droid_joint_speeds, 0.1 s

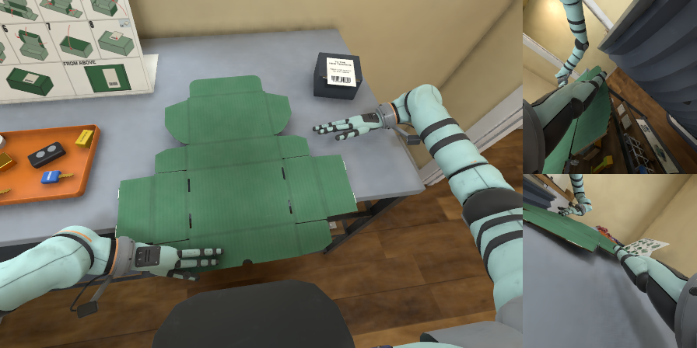R joints 39 47 -14 64 147 -107 -43, 507 -283 808, -13 45 -88, 18 89 43, 23, tips 47 87 62, 22 120 82, 4 126 89. L joints 14 67 -42 136 93 -46 -34, 257 128 777, 0 -27 -96, -1 96 -27, 24, tips 47 -87 62, 22 -118 84, 3 -130 85. Torso joints 199. Base. Head -8 50. Camera 160 -11 1303, 49 -9 -86, -14 -99 2

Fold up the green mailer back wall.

[0.00, 0.00, 0.00, -0.01, 0.00, 0.00, 0.00, 0.71, 0.000, 0.000, 0.000, 0.000, 0.000, 0.000, 0.000, 0.000, 0.000, -0.02, -0.13, -0.08, -0.17, -0.04, 0.01, -0.14, 0.71, 0.000, 0.000, 0.000, -0.001, -0.030, -0.029, 0.000, 0.000, 0.000, 0.000, 0.000, 0.000, 0.00, 0.00, 0.00]
